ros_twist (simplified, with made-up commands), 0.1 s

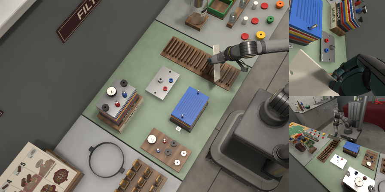R 408 -12 977, 19 -33 -93, 78 62 -7, 0, tips 14 39 102, 18 51 106, 3 49 106. Base. Camera 220 682 2215, 28 -28 -92, -83 -56 -8

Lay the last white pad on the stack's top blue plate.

twist: {linear: {x: -0.028, y: 0.083, z: -0.037}, angular: {x: -0.97, y: 0.01, z: 0.97}}
gripper: {position: 0.000}
thumb: {thumb_x: 0.000, thumb_y: 0.000, thumb_z: 0.000}
index: {index_x: 0.000, index_y: 0.000, index_z: 0.000}
middle: {middle_x: 0.000, middle_y: 0.000, middle_z: 0.000}
cmd_vel: {linear: {x: 0.000, y: 0.000}, angular: {z: 0.00}}
